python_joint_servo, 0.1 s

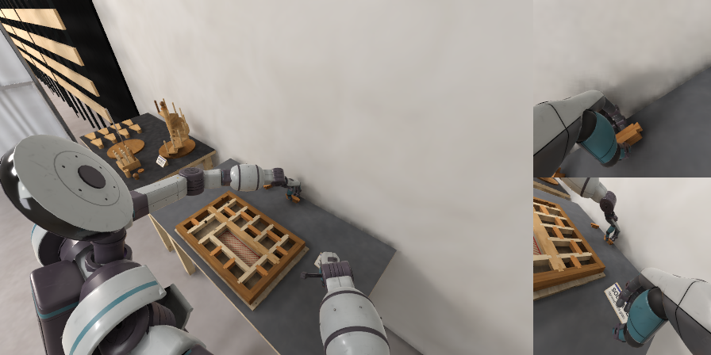R joints 125 80 -121 119 71 -37 18, 611 -357 935, 0 0 -100, 87 48 0, 33, tips 21 32 153, 34 85 154, 9 85 155. L joints 93 20 -84 54 48 -50 48, 986 108 810, 0 0 -100, -100 -2 0, 19, tips 22 -38 153, 34 -78 154, 9 -77 154. Torso joints 481. Base. Camera 135 -567 1848, 53 57 -63, 69 -72 -6
right.servo_j([2.187, 1.391, -2.114, 2.085, 1.243, -0.637, 0.319])
right.gripper.move(0.033)
right.move_thumb(0.021, 0.032, 0.153)
right.move_index(0.034, 0.085, 0.154)
right.move_middle(0.009, 0.085, 0.155)
left.servo_j([1.620, 0.347, -1.467, 0.936, 0.840, -0.872, 0.831])
left.gripper.move(0.019)
left.move_thumb(0.022, -0.038, 0.153)
left.move_index(0.034, -0.078, 0.154)
left.move_middle(0.009, -0.077, 0.154)
torso.move(0.481)
base.move(0.000, 0.000, 0.000)

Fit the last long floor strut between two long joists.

right.servo_j([2.191, 1.393, -2.112, 2.088, 1.244, -0.640, 0.318])
right.move_thumb(0.021, 0.031, 0.153)
right.move_middle(0.009, 0.085, 0.154)
left.servo_j([1.644, 0.359, -1.483, 0.962, 0.856, -0.887, 0.841])
left.gripper.move(0.004)
left.move_thumb(0.023, -0.056, 0.148)
left.move_index(0.032, -0.069, 0.151)
left.move_middle(0.008, -0.067, 0.150)
torso.move(0.480)
